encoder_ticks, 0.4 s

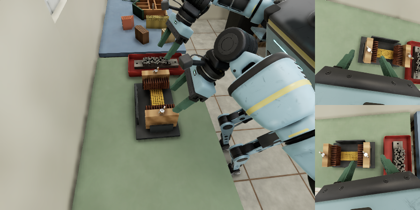R joints 127 35 -79 105 -106 87 58, 580 -123 214, 49 10 -86, 21 -98 1, 74. L joints 130 35 -83 106 -106 87 68, 578 122 215, 51 -7 -86, -7 -100 4, 74. Torso joints 368. Base. Camera 683 430 596, -10 -60 -80, -99 11 4
3495,2447,1148,3248,841,3040,2703,74,3526,2441,1109,3256,840,3035,2823,74,368,0,0,2048

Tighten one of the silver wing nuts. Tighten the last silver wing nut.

3490,2520,1156,3409,707,3005,2801,78,3527,2521,1116,3410,726,2982,2823,78,368,0,0,2048
